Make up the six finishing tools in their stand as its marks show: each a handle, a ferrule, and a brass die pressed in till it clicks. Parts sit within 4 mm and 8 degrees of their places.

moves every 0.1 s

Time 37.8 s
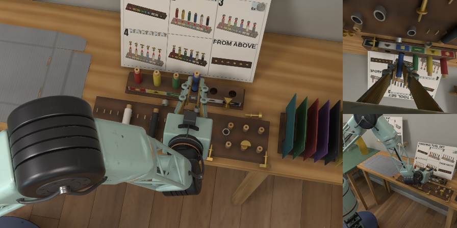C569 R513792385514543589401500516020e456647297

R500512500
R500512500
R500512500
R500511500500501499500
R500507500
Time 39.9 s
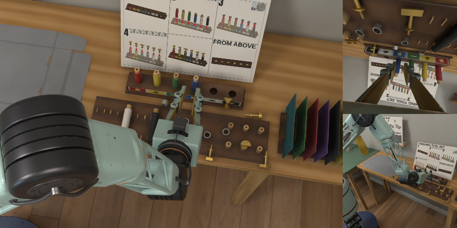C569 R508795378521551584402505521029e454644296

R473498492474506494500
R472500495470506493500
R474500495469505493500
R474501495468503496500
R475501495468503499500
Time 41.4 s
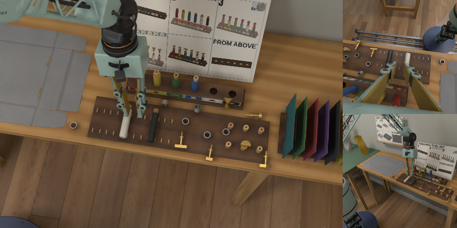C569 R467797370503593464401509513029e409627346

R481507497492504512500
R488508497495502508500
R494507499
R498504499499501502500
hold
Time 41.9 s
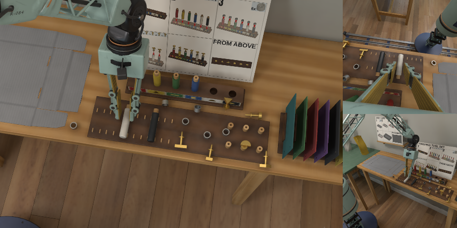C569 R462800369493591458401500516029e414634350

hold
hold
R500504499
R500508498
R499512497
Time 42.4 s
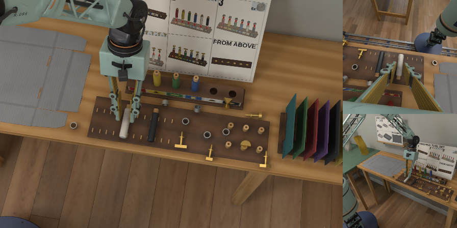C569 R462802369493591458401500516029e414635350

R499513497
R500511497
R500508498
R499504499
hold
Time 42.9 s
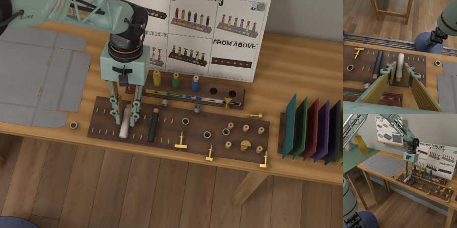C569 R462807367493590458401500516029e416637352

hold
hold
R500500500500500500471
hold
hold
hold
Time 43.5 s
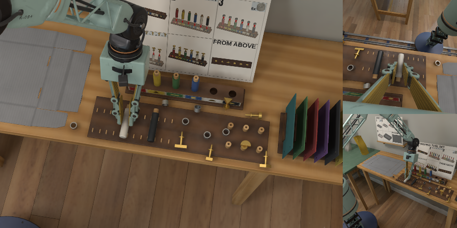C569 R462807367493591458401500516021e416637352

hold
hold
R500493500
R501484500501500498500
R504472501505498493500
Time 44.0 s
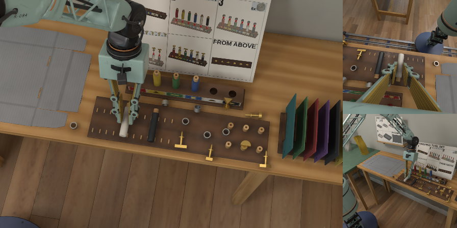C569 R462802367495591459401502516020e415635350

R509464502509496487500
R518461504513495482500
R528463506517494479500
R536470508521494481500
R539477509524495483500
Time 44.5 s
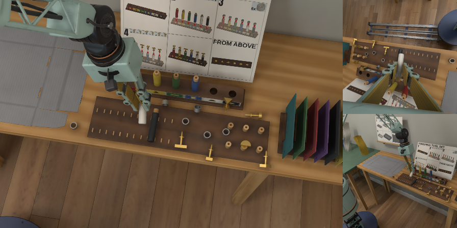C569 R476784370529595488405530512020e400612333

R540484511527496488500
R539488511529496492500
R540490509530496494500
R541491509530496496500
R544490509531496497500
